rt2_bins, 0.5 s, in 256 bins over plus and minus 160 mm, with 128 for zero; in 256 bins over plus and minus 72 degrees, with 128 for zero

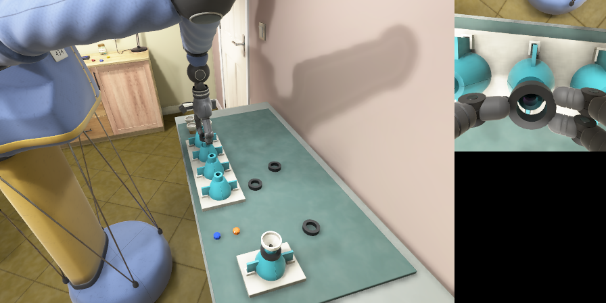R 572 -70 122, -1 -1 -100, -13 99 -1, 39, tips 0 -31 158, 15 31 160, -15 29 160. Base. Camera 551 -953 668, 9 81 -58, 99 -16 -6

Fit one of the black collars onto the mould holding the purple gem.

0 128 128 111 127 128 128 215 128 128 128 128 128 128 128 128 128 128 128 128
